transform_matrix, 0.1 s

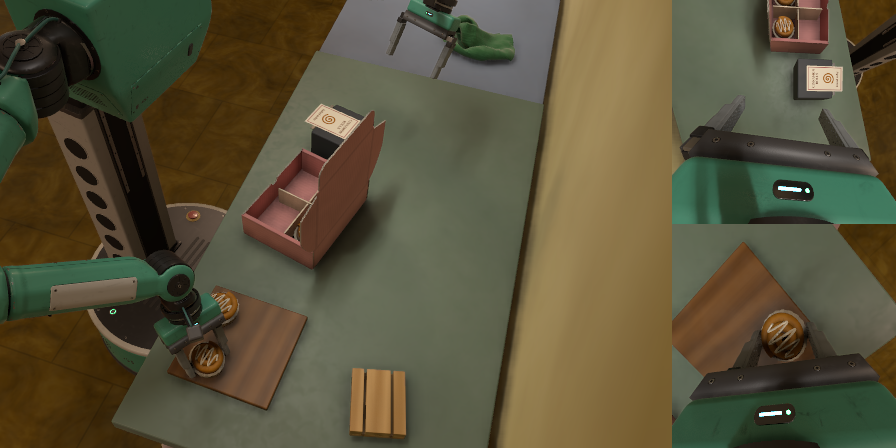R 462 -400 33, 34 -15 -93, -41 -91 -1, 65. L 545 335 253, -12 -49 -86, -97 23 0, 110. Base. Camera 861 -762 1113, -24 56 -79, 89 45 4
right matrix: 0.844 -0.414 0.342 0.462 -0.387 -0.910 -0.148 -0.400 0.373 -0.008 -0.928 0.033; gripper: 0.065
left matrix: -0.196 -0.973 -0.118 0.545 -0.840 0.229 -0.492 0.335 0.506 0.003 -0.862 0.253; gripper: 0.110
base: 0.000 0.000 0.000

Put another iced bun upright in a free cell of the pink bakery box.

right matrix: 0.844 -0.414 0.342 0.463 -0.387 -0.910 -0.148 -0.401 0.372 -0.008 -0.928 0.037; gripper: 0.064
left matrix: -0.196 -0.973 -0.118 0.545 -0.840 0.229 -0.493 0.335 0.507 0.003 -0.862 0.253
